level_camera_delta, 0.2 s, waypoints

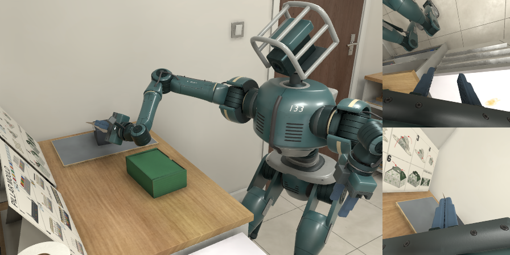R -360 521 1279, -84 -1 54, 30 -84 45, 0. L 372 547 777, -18 97 17, 2 18 -98, 48. Base. Camera 709, -1 39 92, 100 1 0

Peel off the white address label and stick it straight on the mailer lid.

R523499443499478500500
